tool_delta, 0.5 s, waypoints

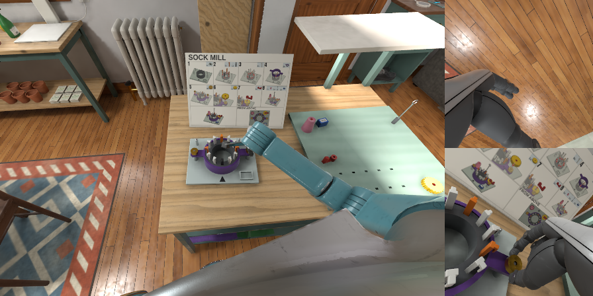R 101 572 410, 0 100 1, 23 -1 97, 8, tips 6 30 124, 23 63 125, 6 45 70. L -248 786 -493, 15 25 -96, 18 -96 -22, 96, tips 15 12 123, 21 -106 124, 4 -106 125. Base. Head -21 54. Camera 1426, 0 81 59, 100 0 0

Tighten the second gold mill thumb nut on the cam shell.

R500500500501500500502t512497500i491504500m500500500 L500500500500500500500 B500500500
